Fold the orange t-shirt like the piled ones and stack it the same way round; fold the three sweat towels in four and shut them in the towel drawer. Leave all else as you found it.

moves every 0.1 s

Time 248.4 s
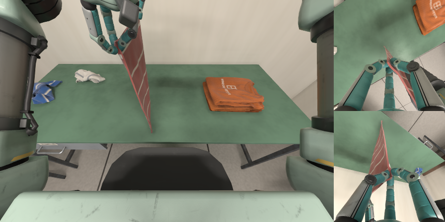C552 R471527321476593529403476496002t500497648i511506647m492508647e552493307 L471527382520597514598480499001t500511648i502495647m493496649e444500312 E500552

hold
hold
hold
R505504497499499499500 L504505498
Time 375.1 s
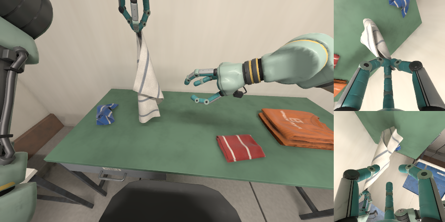C540 R523547339428551547447503415049t500467647i528516647m472516647e625541284 L473507373487590542408474528000t500510644i507498642m498494641e440492305 E505540

hold
L497499498500497502500
L494499498499494503500
L492499498499492504500
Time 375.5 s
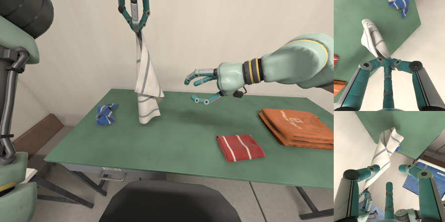C540 R523547339428551547447503415049t500467647i528516647m472516647e625541284 L472507373485590541407472526000t500510644i507498642m498494641e441492304 E505540

L491499498499492504500e514495496
L490500497499492505500
L488500497498491505500
L487500496498491505500
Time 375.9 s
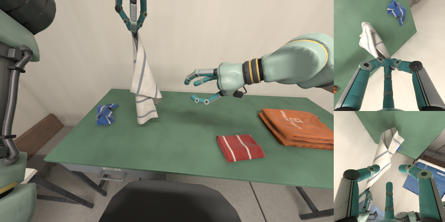C540 R523547339428551547447503415049t500467647i528516647m472516647e625541285 L469507373476590538407468517000t500510644i507498642m498494641e444490303 E505540

L486500497498491505500
L485500497499491505500
L485501497499491505500
L485501497499491505500
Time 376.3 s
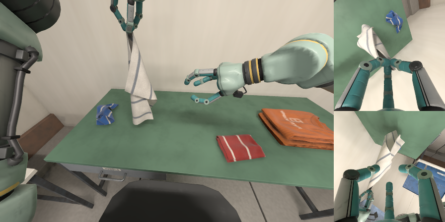C540 R523547339428551547447503415049t500467647i528516647m472516647e625541284 L465508372468589533408463509000t500510644i507499642m498494641e447489302 E505540

L485501496498491504500
L485501496498491505500
L485501496498491505500
L485501497499492505500
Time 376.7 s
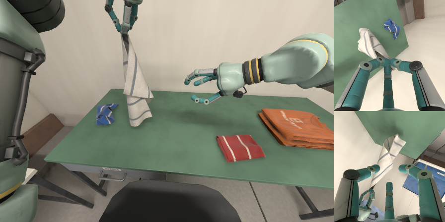C540 R523547339428551547447503415049t500467647i528516647m472516647e625541284 L460508371460587527409458500000t500510644i507499642m498494641e450490302 E505540

L485500497499492505500
L485500497499491505500
L486501497498491505500
L487501497498491505500
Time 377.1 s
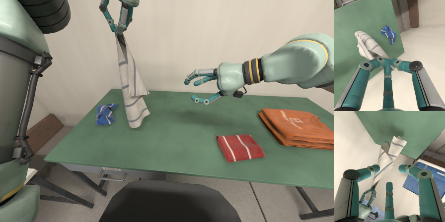C540 R523547339428551547447503415049t500467647i528516647m472516647e625541285 L456509371452585522412453492000t500510644i507499642m498494641e453490303 E505540

L488501497498491504500
L488501497499491504500m524519475
L489501497499491505500
L490501497499491505500
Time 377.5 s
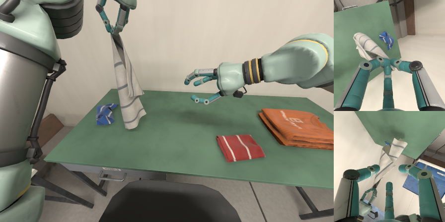C540 R523547339428551547447503415049t500467647i528516647m472516647e625541284 L452509370446583515416449484000t500510644i507499642m499494641e457492304 E505540

L493500497499492505500
L496500497
hold
hold
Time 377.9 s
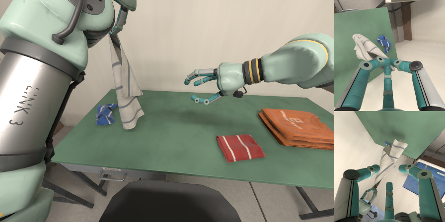C540 R523547339428551547447503415049t500467647i528516647m472516647e625541284 L451509370442581510419445479000t500510644i507499642m499494641e464497306 E505540

hold
hold
hold
hold
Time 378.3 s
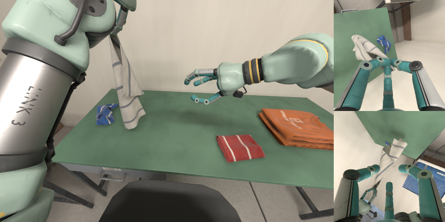C540 R523547339428551547447503415049t500467647i528516647m472516647e625541285 L451509370442581510419445479000t500510644i507499642m499494641e464497307 E505540

hold
hold
hold
hold
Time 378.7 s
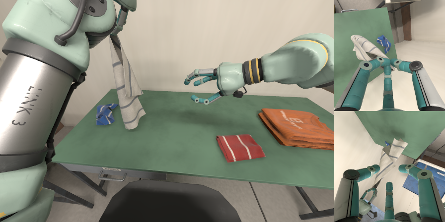C540 R523547339428551547447503415049t500467647i528516647m472516647e625541284 L451509370442581510419445479000t500510644i507499642m499494641e464497307 E505540

hold
hold
hold
hold
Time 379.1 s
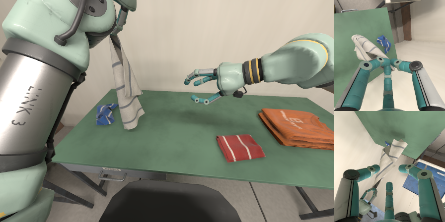C540 R523547339428551547447503415049t500467647i528516647m472516647e625541284 L451509370442581510419445479000t500510644i507499642m499494641e464497307 E505540

hold
hold
hold
hold
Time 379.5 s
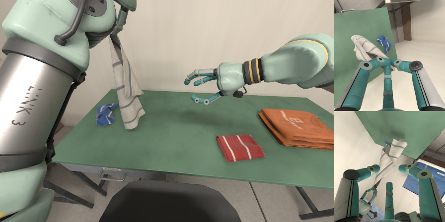C540 R523547339428551547447503415049t500467647i528516647m472516647e625541284 L451509370442581510419445479000t500510644i507499642m499494641e464497307 E505540

hold
hold
hold
hold
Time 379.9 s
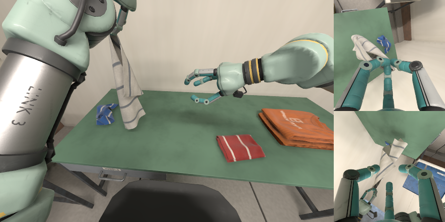C540 R523547339428551547447503415049t500467647i528516647m472516647e625541284 L451509370442581510419445479000t500510644i507499642m499494641e464497307 E505540

hold
hold
hold
hold
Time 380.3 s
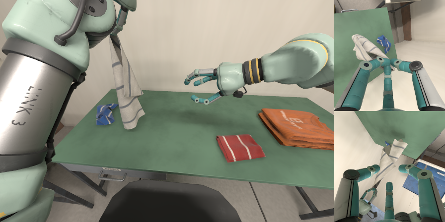C540 R523547339428551547447503415049t500467647i528516647m472516647e625541284 L451509370442581510419445479000t500510644i507499642m499494641e464497307 E505540

hold
hold
hold
hold
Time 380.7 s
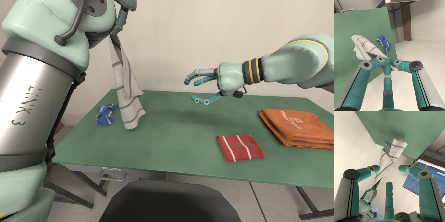C540 R523547339428551547447503415049t500467647i528516647m472516647e625541284 L451509370442581510419445479000t500510644i507499642m499494641e464497307 E505540

hold
hold
hold
hold
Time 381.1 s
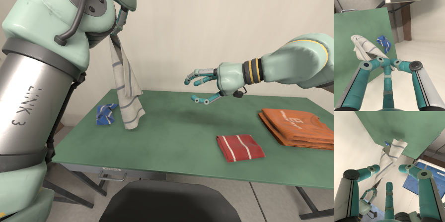C540 R523547339428551547447503415049t500467647i528516647m472516647e625541284 L451509370442581510419445479000t500510644i507499642m499494641e464497307 E505540

hold
R492500499501503501500
R484501500501506501500
R476503500500508501500
R471504500500509501500
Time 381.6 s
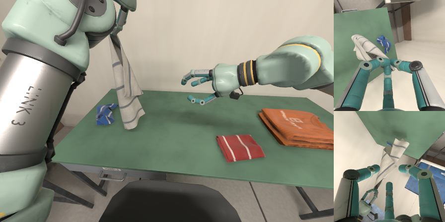C540 R519548339430550550443503418049t500467647i528516647m472516647e623540287 L451509370442581510419445479000t500510644i507499642m499494641e464497307 E505540

R467505500500509501500e475489524
R464506501500509501500
R461506501500509501500
R459506501500510501500
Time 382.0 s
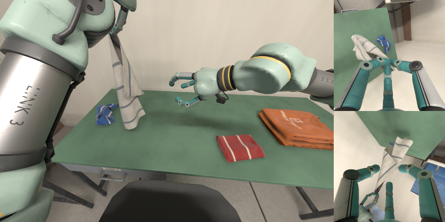C540 R509550340435550557435502424049t500467647i528516647m472516647e614537295 L451509370442581510419445479000t500510644i507499642m499494641e464497306 E505540

R457506501501510501500
R455506501501510501500
R454507501501509501500e448489529
R454507501500509501500e446490527
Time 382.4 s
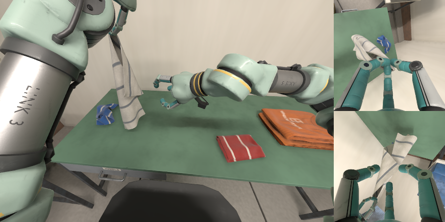C540 R495553341441549564427501432049t500467647i528516647m472516647e599533306 L451509370442581510419445479000t500510644i507499642m499494641e464497306 E505540

R454507501500509501500e444488523
R454507501500510501500
R455507501501510501500
R456507501501510501500
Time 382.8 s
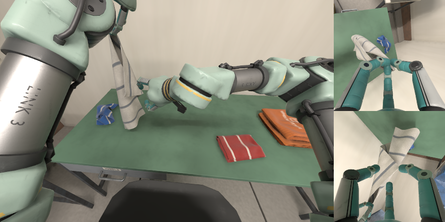C540 R480555342447548570420500440049t500467647i528516647m472516647e580529313 L451509370442581510419445479000t500510644i507499642m499494641e465497306 E505540

R458507501500509501500
R460507501500509501500
R463506501500509501500e449494504
R465506501501509502500e451490500
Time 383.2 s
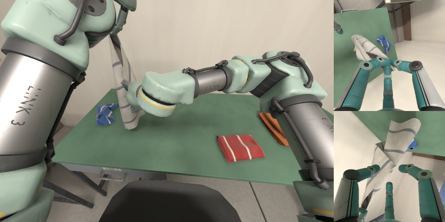C540 R467558343454548575414499448049t500467647i528516647m472516647e561526316 L451509370442581510419445479000t500510644i507499642m499494641e465497306 E505540

R469504500501509502500e456488497
R472504500501509501500e458488495
R477503500500510501500e462489494
R482502500500509501500e467491493 Le504506504
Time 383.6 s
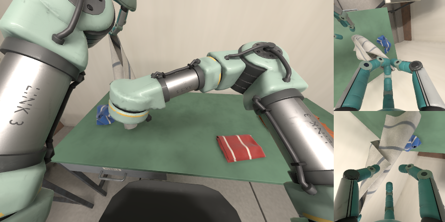C540 R458560344462547580409498458049t500467647i528516647m472516647e547522314 L451509370442581510419445479000t500510644i508499642m499494641e465497306 E505540

R489501499500507501500
hold
hold
hold
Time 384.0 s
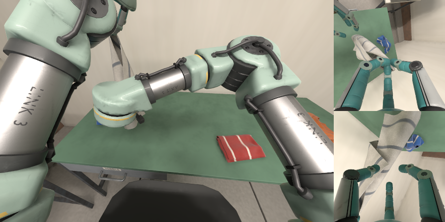C540 R455560344466547582407498463049t500467646i528516647m472516647e541519312 L451509370442581510419445479000t500510644i508499642m499494641e465497307 E505540

hold
hold
hold
hold
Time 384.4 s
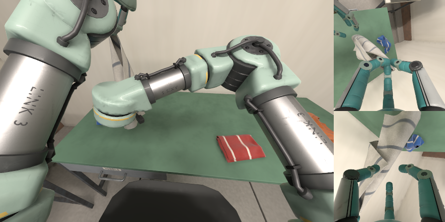C540 R455560344466547582407498463049t500467646i528516647m472516647e541519312 L451509370442581510419445479000t500510644i508499642m499494641e465497307 E505540

hold
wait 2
R500501503
R498504508
R497507512
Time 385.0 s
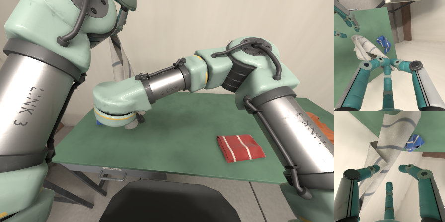C540 R455561345467547582407498463049t500467647i528516647m472516647e541520313 L451509370442581510419445479000t500510644i508499642m499494641e465497307 E505540

R496508515e500512505
R496508516e500510504
R497507515500499500500
R499505514
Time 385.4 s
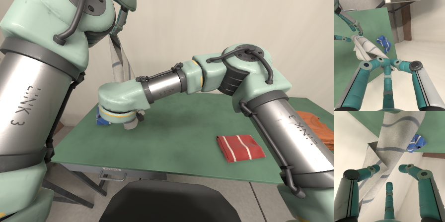C540 R453564351466547582407498463049t500467646i528516647m472516647e541523314 L451509370442581510419445479000t500510644i508499642m499494641e465497306 E505540

R502503513
R503501512500500500500
R504500511
R503499508
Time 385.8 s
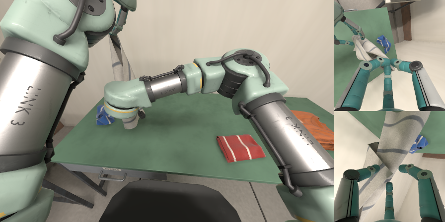C540 R454565355466547582407498463049t500467646i528516647m472516647e542526315 L451509370442581510419445479000t500510644i508499642m499494641e465497306 E505540

R503499506
hold
hold
hold
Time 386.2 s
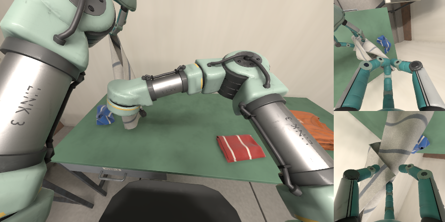C540 R454565357466547582407498463049t500467647i528516647m472516647e543527315 L451509370442581510419445479000t500510644i508499642m499494641e465497306 E505540

Rt500504500i496497500m504498500
Rt500512500i490494500m511494500
Rt500512500
Rt500508498i489494496m511494496
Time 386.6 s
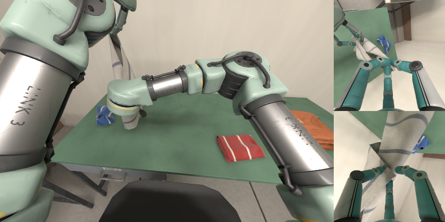C540 R454565357466547582407498463028t500478646i520511647m481511647e543527315 L451509370442581510419445479000t500510644i508499642m499494641e465497306 E505540

Rt500502500i497498500m503498500
Rt500508497i490494495m510494495
Rt500514494i484491491m516490491
Rt500514493i483491490m517490490
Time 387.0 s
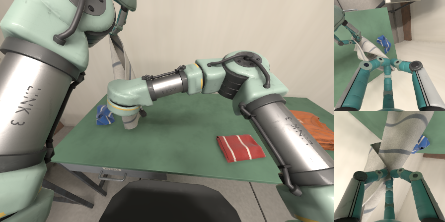C540 R454565357466547582407498463004t500488642i508503641m492504641e543527315 L451509370442581510419445479000t500510644i508499642m499494641e465497306 E505540

Rt500505498i494497497m507496497
Rt500500501i498501501m502499500
Rt500498502i501502502m500500501
R502499498t500497502i501503502m499501502
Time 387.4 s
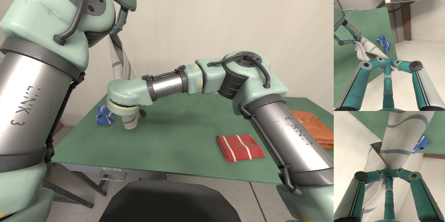C540 R454565357466547582407498463006t500487644i509504643m491505643e543527315 L451509370442581510419445479000t500510644i508499642m499494641e465497306 E505540

Ri502503502m499501502
Ri503502502m498501502
Rt500499501m498501501
R501498499t500499501i502501501
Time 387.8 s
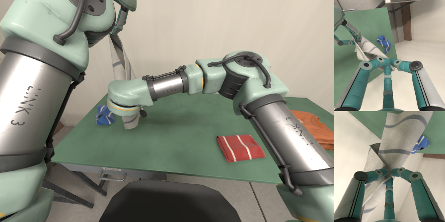C540 R454566357466547582407498463011t500485645i512506645m489506645e543527315 L451509370442581510419445479000t500510644i508499642m499494641e465497306 E505540

Rt500502500i498499499m502499499
R502498499t500512494i485492491m515492491
Rt500522487i473485479m527485479
Rt500526482i469483471m532482470
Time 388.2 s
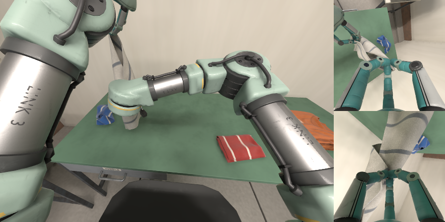C540 R455565357466547582407498463000t500492642i505501641m494505642e543527315 L451509370442581510419445479000t500510644i508499642m499494641e465497306 E505540

Ri472486475
Rm529482473
Ri476486477
R501499499m530483472
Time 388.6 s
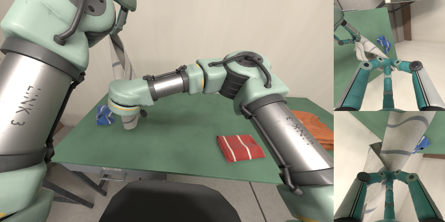C540 R455565357466547582407498463000t500493642i502502640m493504643e543527315 L451509370442581510419445479000t500510644i508499642m499494641e465497306 E505540

R502498498t500522484
R502498497
R502498497
hold
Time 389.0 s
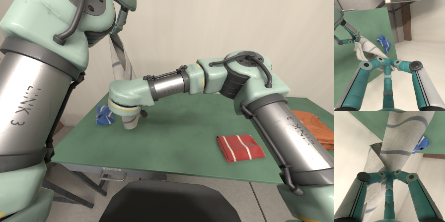C540 R455565357466547582407498463000t500492642i503502640m493504643e544527315 L451509370442581510419445479000t500510644i508499642m499494641e465497306 E505540

hold
hold
R502499498
hold
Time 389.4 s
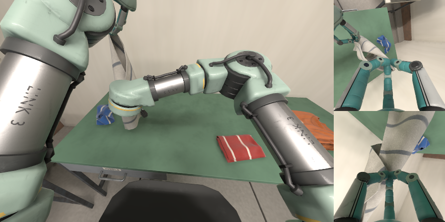C540 R455565357466547582407498463000t500492642i503502640m493504643e544527315 L451509370442581510419445479000t500510644i508499642m499494641e465497306 E505540

hold
hold
R501498498
hold
hold
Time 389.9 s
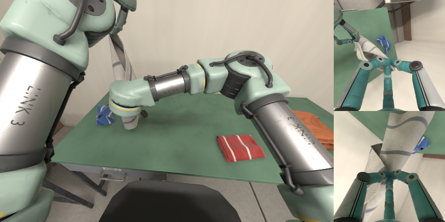C540 R456565356466547582407498463000t500492642i503502640m493504643e544526315 L451509370442581510419445479000t500510644i508499642m499494641e465497306 E505540

hold
hold
hold
hold
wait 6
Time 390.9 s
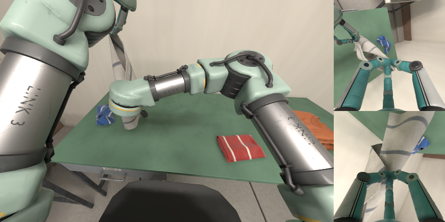C540 R456565356466547582407498463000t500492642i503502640m493504643e544526315 L451509370442581510419445479000t500510644i508499642m499494641e465497306 E505540

R505496497499499499500 L500501496498506500500
R509493494498498498500 L502501496497513499500
R513490492497497497500 L504500496497518499500
R514489490496496496500 L505498496497520499500
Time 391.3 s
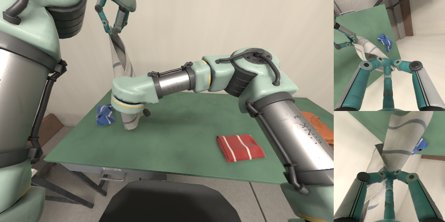C540 R458564355465550580408499461000t500492642i503502640m493504643e547525315 L451510370444582515417445492000t500510644i507499642m499494641e458492303 E505540

R516488489496496496500 L506498496497521499500
R518488489496496496500 L507499497497521498500
R520487488496496496500m530483472 L508499498497521498500
R521486488496496496500 L507499498497521498500
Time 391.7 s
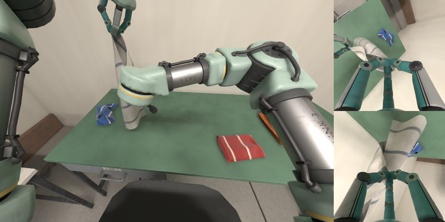C540 R464560351464555576410501457000t500493642i503502640m493504643e553522314 L453510370450583525417446514000t500510644i507499642m499494641e449488301 E505540

R522485487496497496500 L507499498497521498500
R522485486496497496500m531483471e524488494 L507499498497521498500
R522484486496496496500e524487493 L508499498496521499500
R524486486496496496500 L508500498496521499500
